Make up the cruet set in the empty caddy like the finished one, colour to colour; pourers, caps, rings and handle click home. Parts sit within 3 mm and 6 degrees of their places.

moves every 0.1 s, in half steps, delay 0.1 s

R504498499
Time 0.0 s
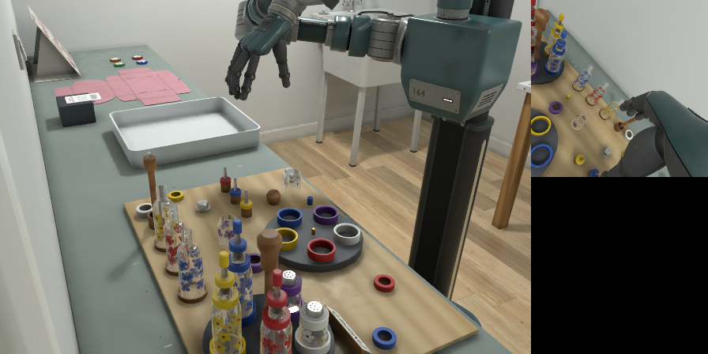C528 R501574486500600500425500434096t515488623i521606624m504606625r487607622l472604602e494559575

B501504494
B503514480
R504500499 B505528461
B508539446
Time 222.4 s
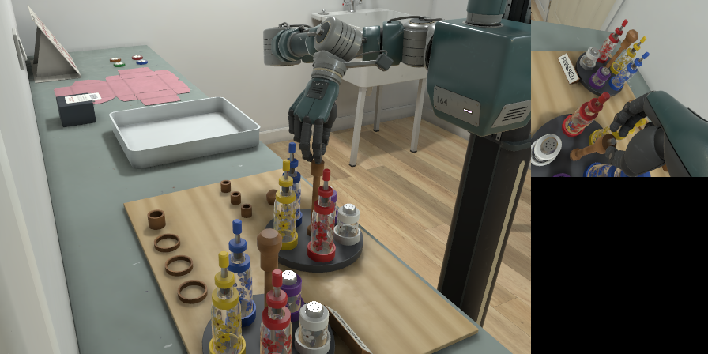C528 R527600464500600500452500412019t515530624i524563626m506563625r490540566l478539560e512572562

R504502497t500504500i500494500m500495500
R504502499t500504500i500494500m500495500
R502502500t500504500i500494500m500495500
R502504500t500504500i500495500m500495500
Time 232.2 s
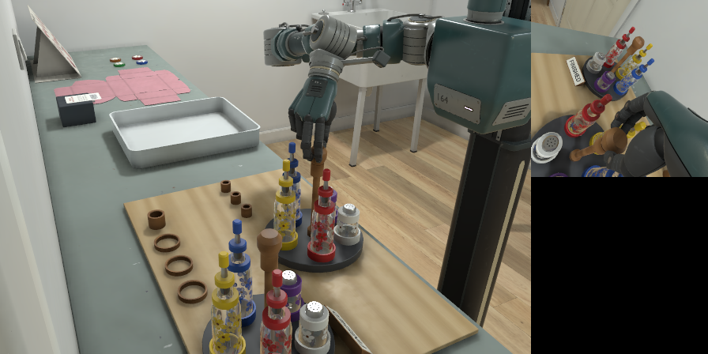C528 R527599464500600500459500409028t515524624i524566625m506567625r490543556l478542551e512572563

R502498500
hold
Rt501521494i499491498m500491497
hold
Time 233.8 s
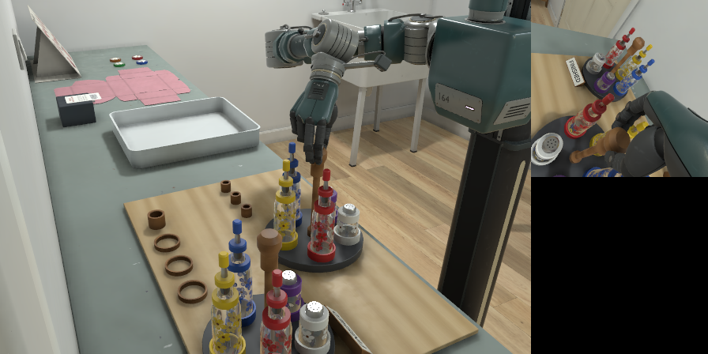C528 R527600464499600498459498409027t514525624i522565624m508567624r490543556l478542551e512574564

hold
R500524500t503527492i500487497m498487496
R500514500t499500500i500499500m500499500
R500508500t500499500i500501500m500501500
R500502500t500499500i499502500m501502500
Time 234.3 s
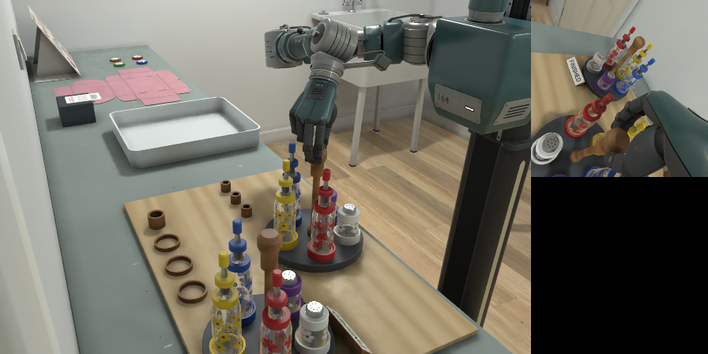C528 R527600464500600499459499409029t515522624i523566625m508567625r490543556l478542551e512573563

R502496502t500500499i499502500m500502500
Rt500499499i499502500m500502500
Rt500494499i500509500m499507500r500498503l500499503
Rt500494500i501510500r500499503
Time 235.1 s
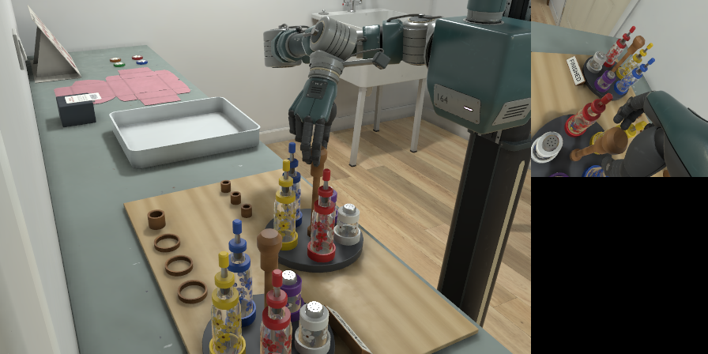C528 R527599464500600500459500409048t515515624i523579625m507577625r490541562l478540556e512573563

R514438512t500485500i500515500m499516500r500500502
R522434521i500509500m500511500r500500502
R529440527r500500502l501500502
R531454529e503466518
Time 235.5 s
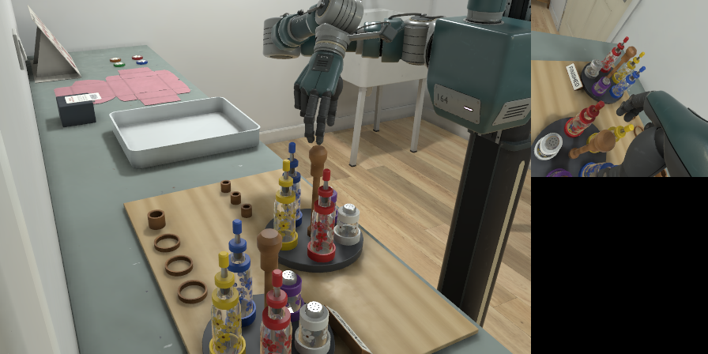C528 R530586467500600500460500409079t515500624i523594625m506594625r490541564l478540558e512567563

R528470523e503476516
R521484517r500499501
hold
hold
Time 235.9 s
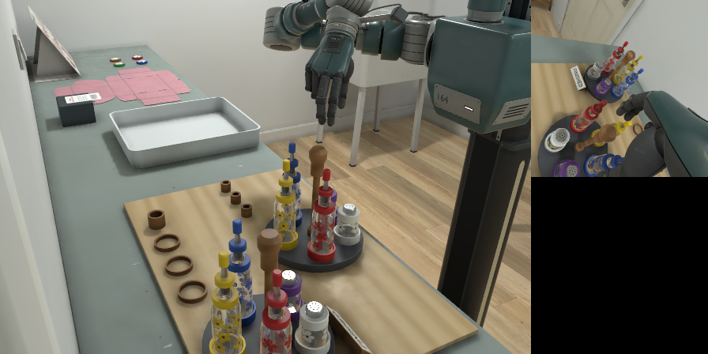C528 R535580472500600500460500409081t515499624i523594625m507594625r490540566l479539559e512561566

hold
hold
hold
hold
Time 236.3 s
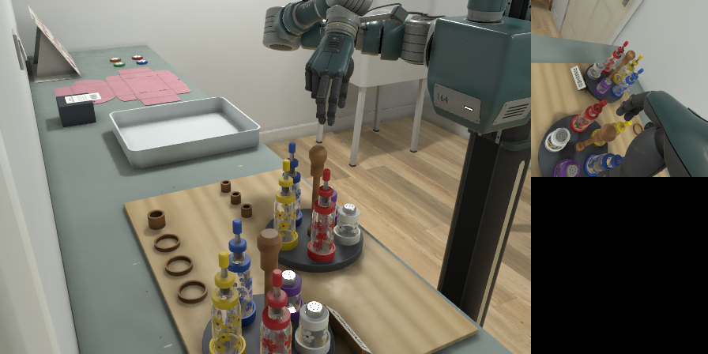C528 R534581472500600500460500409080t515499624i523594625m507594625r490540566l479539559e512561566

hold
hold
hold
hold
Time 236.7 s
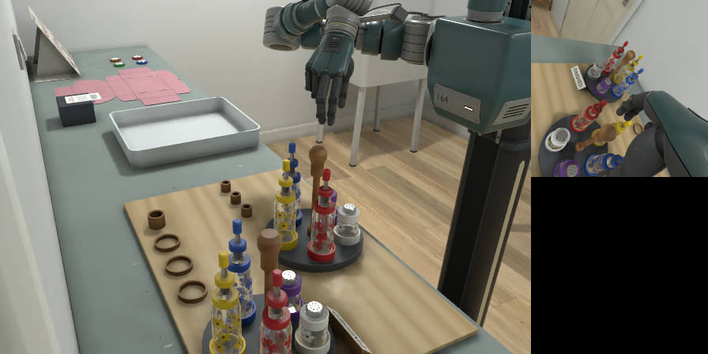C528 R534581472500600500460500409080t515499624i523594625m507594625r490540566l479539559e512561566

done
